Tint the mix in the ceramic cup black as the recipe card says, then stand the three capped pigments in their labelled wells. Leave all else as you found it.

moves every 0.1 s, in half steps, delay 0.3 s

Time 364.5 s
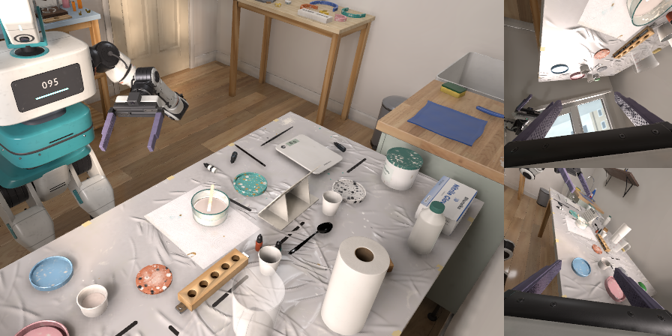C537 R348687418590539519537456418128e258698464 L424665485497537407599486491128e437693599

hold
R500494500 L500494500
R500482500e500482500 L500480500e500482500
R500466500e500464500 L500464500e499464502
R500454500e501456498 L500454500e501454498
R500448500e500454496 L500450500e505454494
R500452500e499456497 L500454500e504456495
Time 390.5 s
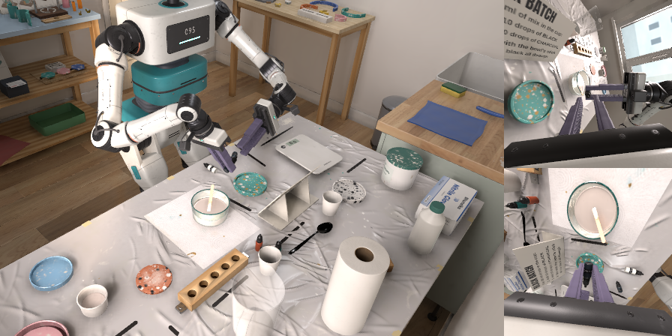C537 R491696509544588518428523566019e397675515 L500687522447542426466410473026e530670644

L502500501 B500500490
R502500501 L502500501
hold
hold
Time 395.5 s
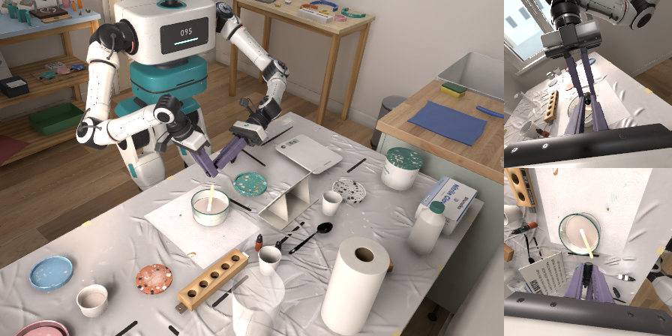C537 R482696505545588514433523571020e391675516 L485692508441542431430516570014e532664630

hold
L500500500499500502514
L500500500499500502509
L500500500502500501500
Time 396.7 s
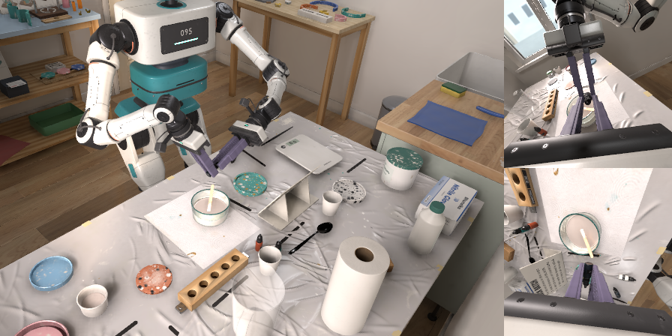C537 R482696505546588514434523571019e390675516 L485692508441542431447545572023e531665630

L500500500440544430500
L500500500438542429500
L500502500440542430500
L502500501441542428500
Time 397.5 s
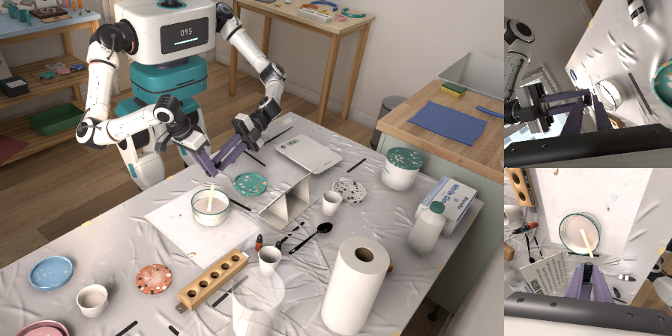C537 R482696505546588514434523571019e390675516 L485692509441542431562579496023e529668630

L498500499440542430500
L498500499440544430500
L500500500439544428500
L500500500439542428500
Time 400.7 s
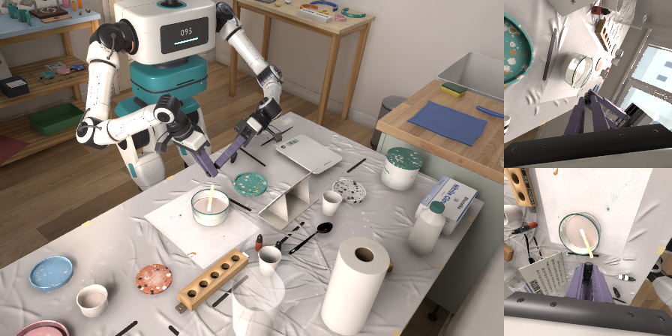C537 R482696505546588514433523571019e390675516 L485692509441542431533434432015e527671630

L500500500565454574500
L498500499563456573500
L498500499562456575500
L501500498562454575500
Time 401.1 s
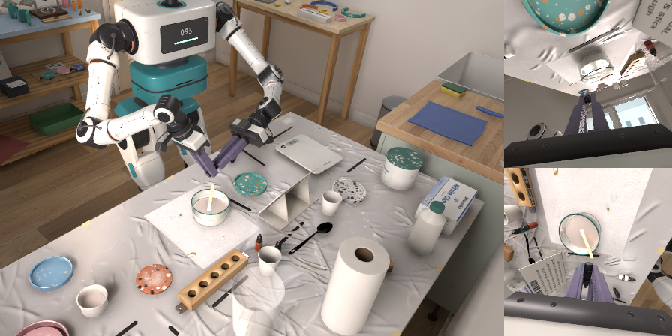C537 R482696505546588514433523571019e390675516 L485692509441542431576501436015e528670630

L500500500565454574500
L498500499565456574500
L498500499563456573500
L498500499563454573500
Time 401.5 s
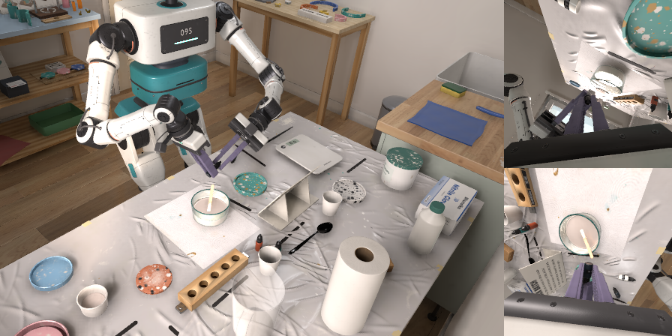C537 R482696504546588514434523571019e390675516 L485692509441542431571567480015e529669630

L498500499562454575500e500500500
L498500499562454575500
L498502499564456576500
L501502498564456576500
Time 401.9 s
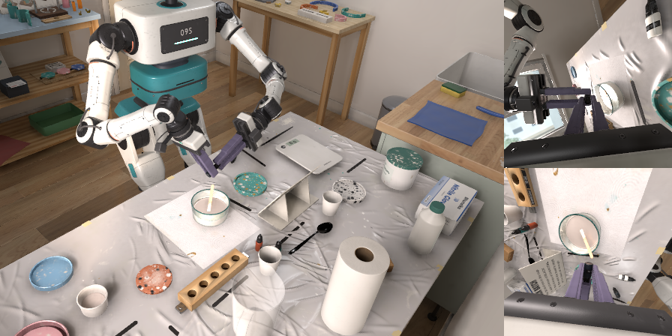C537 R482696504545588514433523571019e390675516 L485691509441542431521591536015e530668630

L501502498565454574500
L498500499563454573500
L498500499563456573500
L498500499563456573500
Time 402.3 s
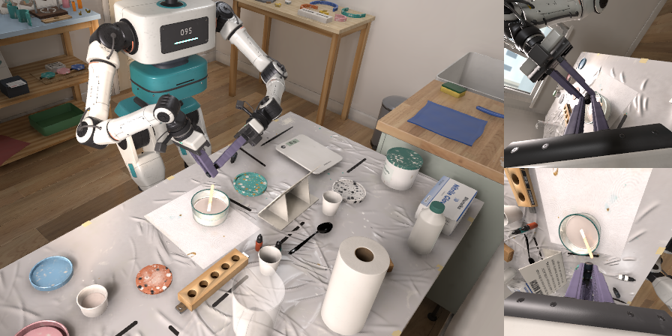C537 R482696504545588514433523571019e390675516 L485692509441542431457557571015e531666630

L500500500564456576500
L498500499564456576500
L498502499558458569500
L498502499536474541500
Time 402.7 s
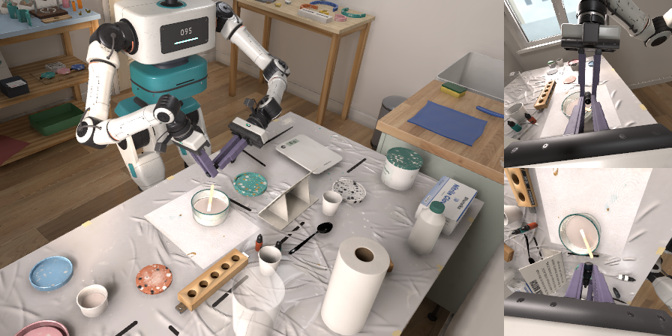C537 R482696505545588514433523571019e390675516 L485691509441542431421487560015e533663630

L500500500513492515500
hold
L498500499501500503504
hold
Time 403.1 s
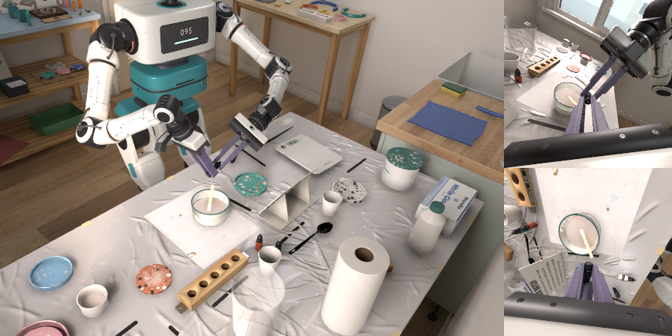C537 R482696505545588514433523571019e390675516 L485692509441542431422448535014e534661630

L498500499500500500500
hold
hold
L501498503
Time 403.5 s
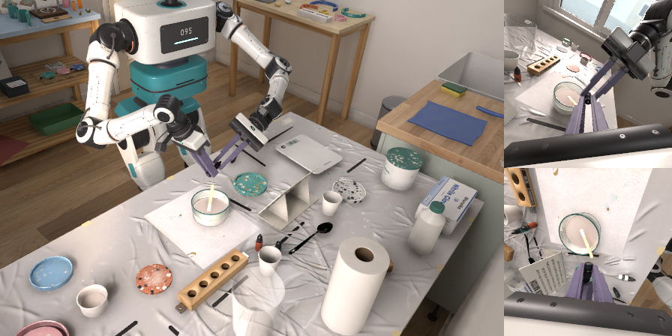C537 R482696505545588514433523571019e390675516 L485692509441542431423447535014e534661630

L506496507
L507494508
L507494508
L507494508
L506496505
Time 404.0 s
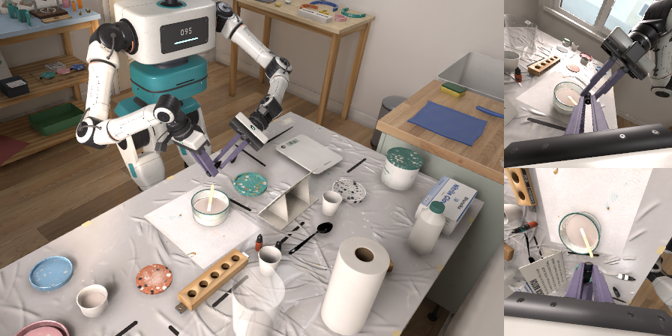C537 R483696505546588515433523571019e391675517 L486691510441542431422447535014e534661631

hold
hold
R495504491497502501490 L499502497500500500490
L493506490500500500514
R496502494499502502500 L494504493502498501509
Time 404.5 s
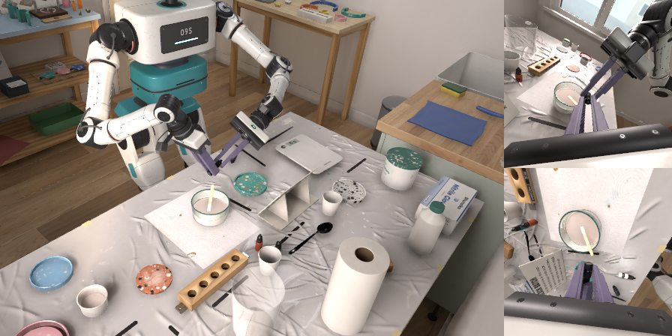C537 R483696506546587515433523571019e391675517 L486691510441542431422447535014e535661631

hold
L498502499500500500500
R502500501 L498502499e494510499
Le496508500
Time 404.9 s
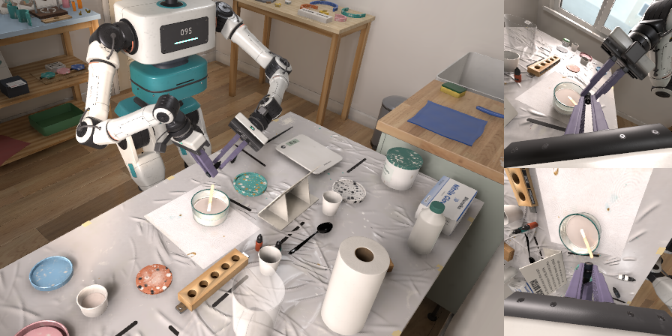C537 R482696504545588515433523571019e390675516 L485691509441542431422447534014e534661630

L503500499495502496500
L503500499473520468500
L500500500449536439500
L498500499439544428500
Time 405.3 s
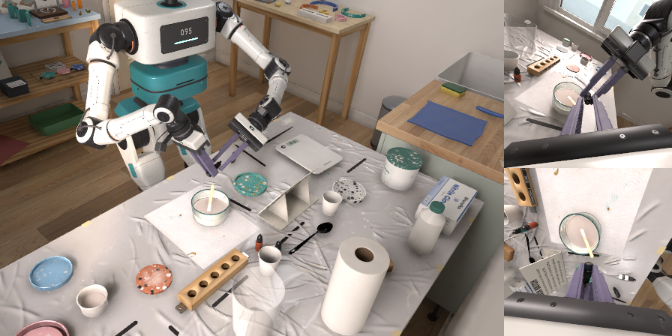C537 R482696505546588514434523571019e390675516 L485692509441542431422448535023e533662630

L500500500437546427500
L500500500435546426500
L500502500436544424500
L498500499436544424500
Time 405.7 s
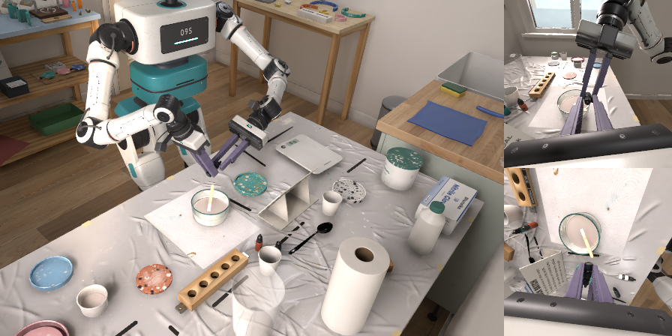C537 R482696505546588514434523571019e390675516 L485692509441542431425503566023e532665630

L498500499435546426500
L500500500435546426500
L503500499436544424500
L500500500436544424500
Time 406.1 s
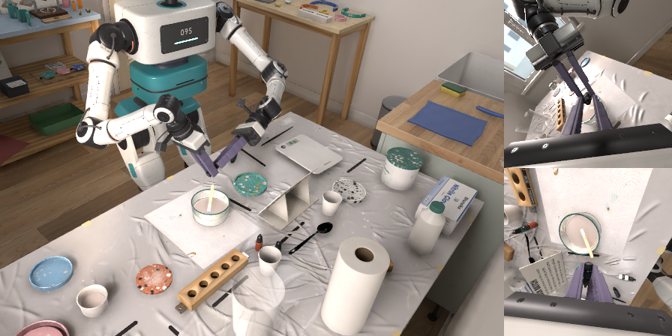C537 R482696505546588514434523571019e390675516 L485692509441542431472569566023e530667630

L498500499437546427500
L500500500437546427500
L500500500435544426500
L500500500436544424500
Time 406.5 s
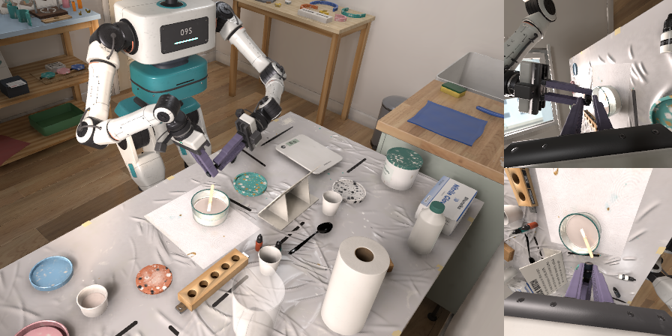C537 R482696505546588514434523571019e390675516 L485692509441542431537590523023e529668630

L498500499436546424500
L498500499436546424500
L500502500437546427500
L500500500437546427500
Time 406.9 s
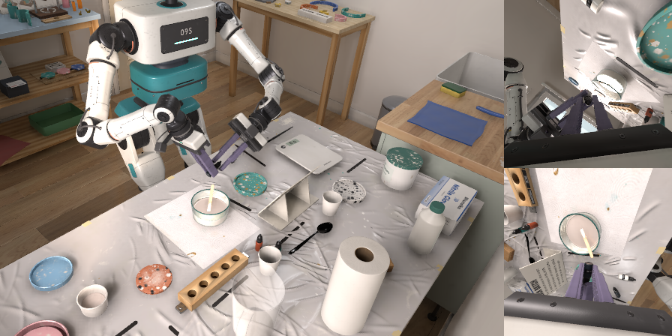C537 R482696505546588514434523571019e390675516 L485692509441542431578552465023e528669630

L501500498435546426500
L500500500436546424500
L500500500436544424500
L500500500435544426500
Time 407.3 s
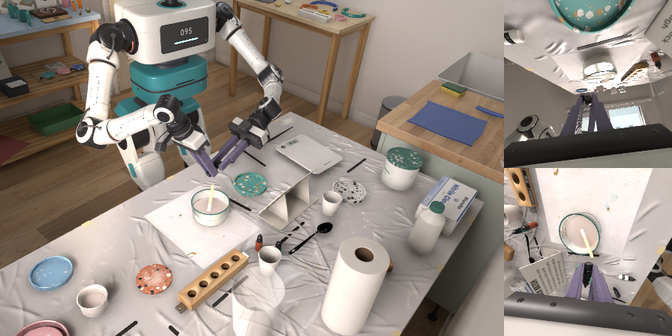C537 R482696505546588514434523571019e390675516 L485692508441542431568480429023e527671630

L500500500437546427500
L500500500438546425500
L500500500441542428500
L498500499463526456500
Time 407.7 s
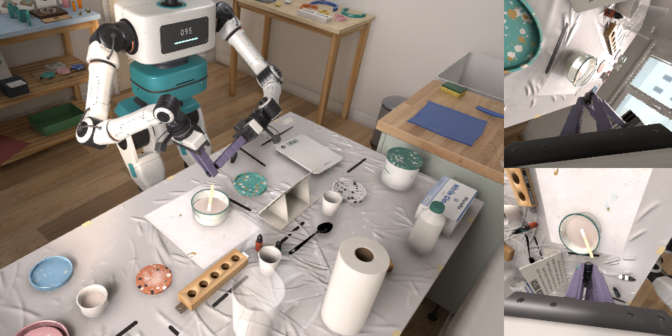C537 R482696505546588514434523571019e390675516 L485692508441541431514421441023e526671630

hold
hold
L500500500500500500477
hold
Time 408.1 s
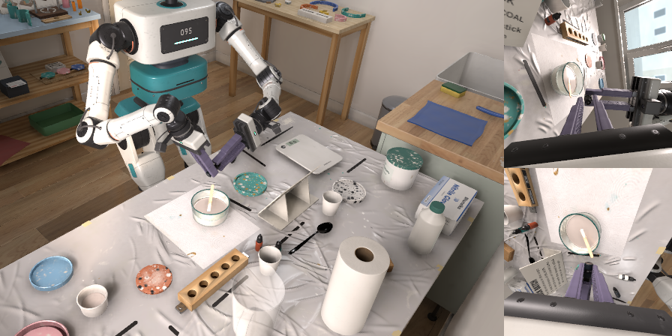C537 R482696505546588514434523571019e390675516 L485692508441542431467409473023e526671630

hold
hold
L500500500
hold
hold
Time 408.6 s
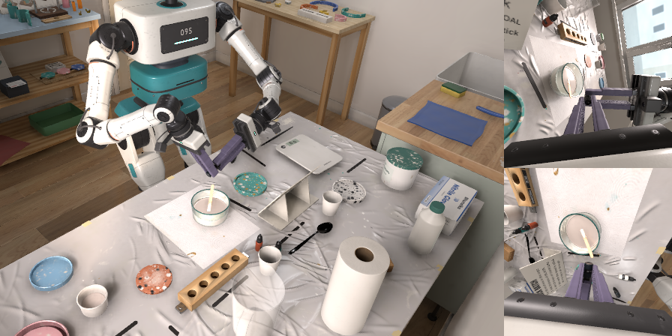C537 R482696505546588514434523571019e390675516 L485692508441542431467409473015e526671630

hold
L500500500526482530500
L500500500551464561500
L500500500559456572500
L500500500561456572500
L500500500559458572500
L500500500561456572500
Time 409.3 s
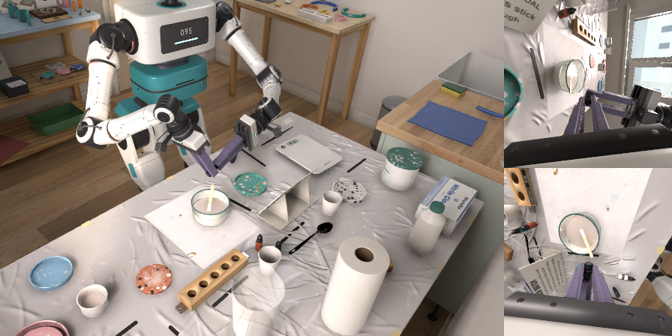C537 R482696505545588515433523571019e391675516 L485692508441542431500415448015e526671630

L502500501561456572500
L500500500561458572500e498502499
L500500500560458570500
L500500500560456570500
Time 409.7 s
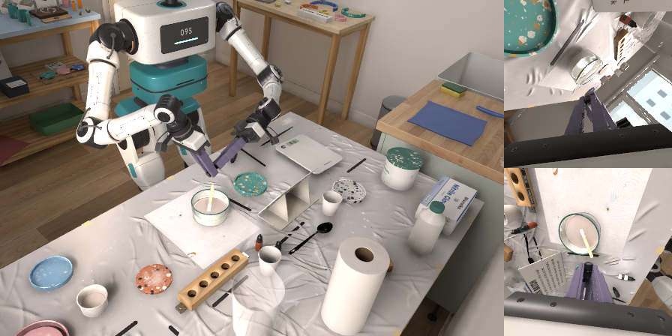C537 R482696505545588515433523571019e391675516 L485692508441542431557461428014e527670630

L500500500559456572500
L500500500559458572500
L500500500560458570500
L500500500560458570500
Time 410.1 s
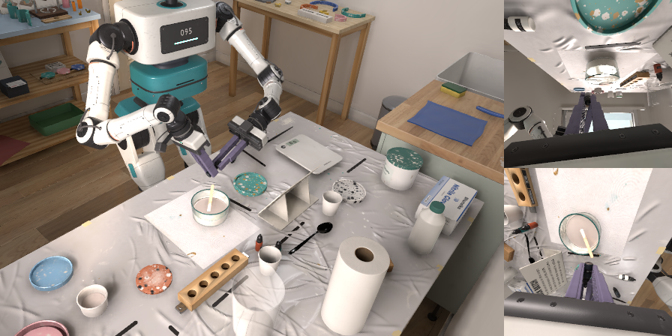C537 R482696505546588514433523571019e390675516 L485692508441542431581531450014e528670630

L500500500559458572500
L500500500561456572500
L500500500562456571500
L500500500560458570500
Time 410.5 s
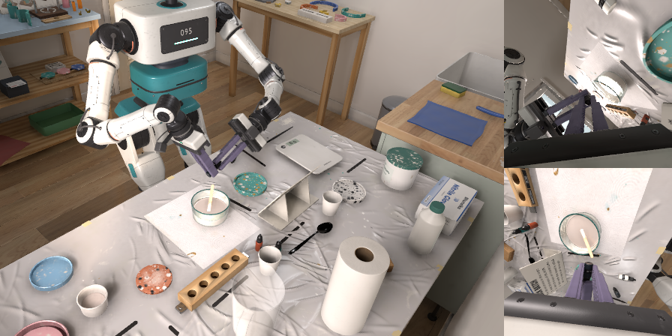C537 R482696505546588514433523571019e390675516 L485692508441542431557582501014e528669630

L500500500560458570500
L500500500560458570500
L500500500559456572500
L500500500559456572500
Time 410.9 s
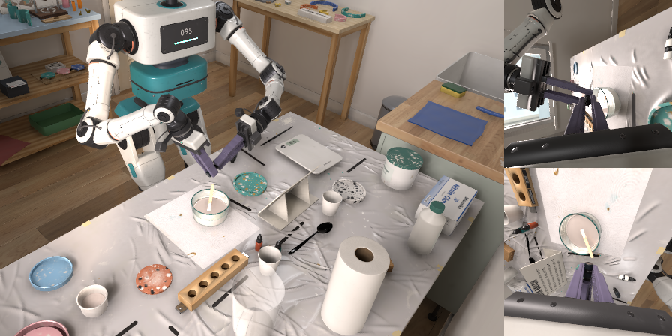C537 R482696505546588514433523571019e390675516 L485692508441542431500585552014e530667630

L500500500560458570500e503496499
L500500500560458570500
L500500500559458572500
L500498500561458572500
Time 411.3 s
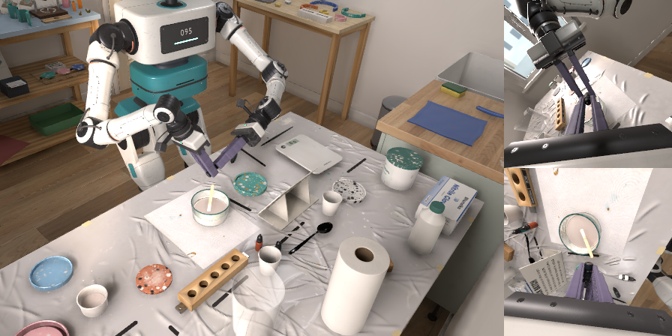C537 R482696505546588514433523571019e390675516 L485692508441542431442539572014e531665630

L500500500562458571500
L500500500556460565500
L500500500534474540500
hold
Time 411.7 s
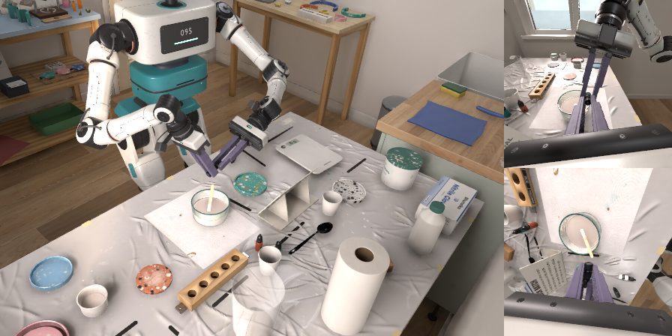C537 R482696505546588514434523571019e391675516 L485692508441542431420469550014e533663630

hold
L500500500500500500500
hold
L500500500500500500509
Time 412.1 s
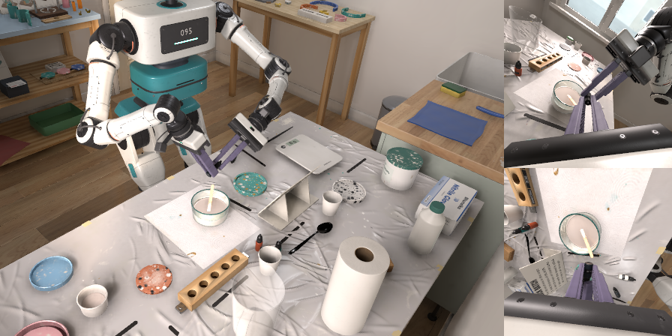C537 R482696505546588514433523571019e390675516 L485692509441542431425441528014e533662630

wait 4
L500500500500500500509
hold
hold
L500500500500500500515
L500500500500500500508
hold
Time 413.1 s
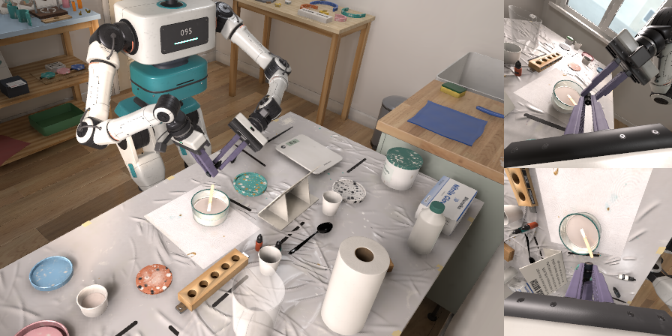C537 R482696505546588514434523571019e390675516 L485692509441542431425441529015e533662630

hold
hold
hold
L500500500485510484500
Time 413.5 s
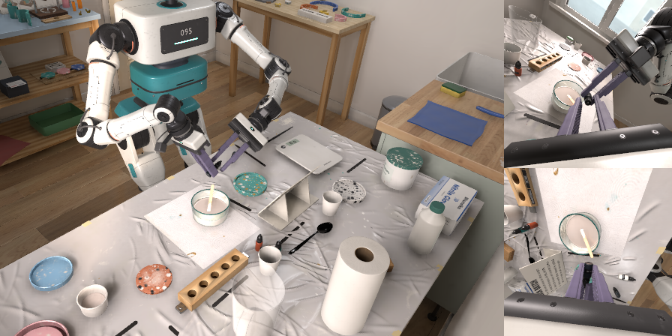C537 R482696505546588514433523571019e390675516 L485692509441542431425441529023e533662630

L500500500461528455500
L500500500446538435500
L500500500440542430500
L498500499440542430500
